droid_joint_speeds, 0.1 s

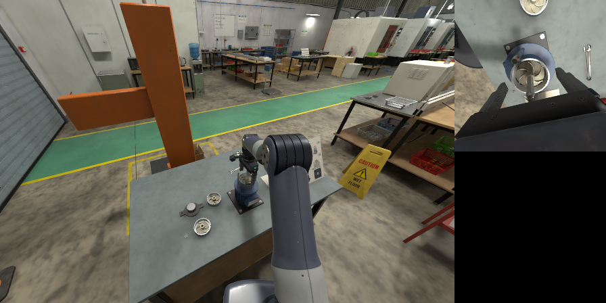R joints -10 50 64 0 66 69, 609 96 967, 0 0 -100, 86 51 0, 104. Torso joints 541. Base. Camera 28 160 1580, 79 6 -61, 8 -100 0

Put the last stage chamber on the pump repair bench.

[0.01, 0.11, 0.07, 0.00, -0.17, -0.01, 0.06, 0.000, 0.000, 0.000, 0.00]
